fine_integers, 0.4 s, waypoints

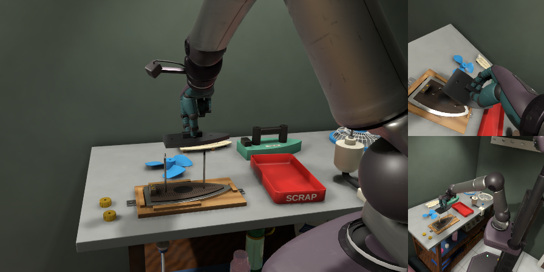R 555 18 165, -2 -7 -100, 95 -32 0, 9, tips 15 35 124, 23 59 125, 6 58 125, -10 42 56, -22 42 51. Base. Camera -133 435 426, 79 -52 -32, -54 -84 1
55455,1793,16506,25100,18109,-958,858,1499,3495,12380,2336,5869,12510,643,5838,12513,-1013,4169,5630,-2176,4212,5114,0,0,0

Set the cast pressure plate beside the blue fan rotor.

61060,-7428,15355,25124,18111,-865,0,1770,5737,11422,2166,4741,12052,550,4630,11929,-1004,4316,5562,-2137,4212,5097,-7,-10,0
